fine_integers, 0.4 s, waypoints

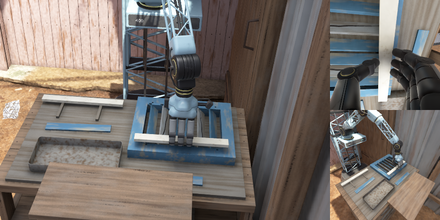R 850 150 840, 9 1 -100, 100 -2 9, 28, tips 0 -26 175, 30 25 178, 0 25 178, -30 25 178. Camera 2098 97 1866, -81 -1 -59, -4 100 4
84996,15044,84043,22007,21533,1087,2757,0,-2562,17508,3034,2539,17791,0,2525,17805,-3034,2513,17789

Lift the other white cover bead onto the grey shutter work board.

80607,7090,88782,20230,19878,7086,1265,0,273,16229,3034,852,17227,0,805,17223,-3034,824,17224
